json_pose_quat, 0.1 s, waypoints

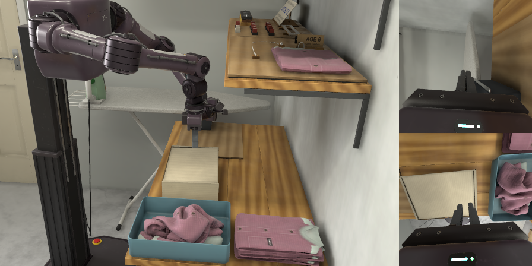R 512 -81 221, 2 1 -100, 17 -99 0, 14. L 490 556 134, 19 96 -18, -5 -18 -98, 0. Base. Camera 775 -1262 798, -19 89 -41, 98 22 2
{"right": {"position": [0.512, -0.081, 0.221], "rotation": [0.002, -0.996, -0.086, -0.012], "gripper": 0.014}, "left": {"position": [0.490, 0.556, 0.134], "rotation": [0.637, -0.764, 0.080, -0.059], "gripper": 0.000}, "base": [0.000, 0.000, 0.000]}

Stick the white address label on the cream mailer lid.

{"right": {"position": [0.512, -0.081, 0.220], "rotation": [0.002, -0.996, -0.090, -0.013]}, "left": {"position": [0.504, 0.508, 0.150], "rotation": [0.492, -0.824, 0.248, -0.132]}, "base": [0.000, -0.001, 0.000]}
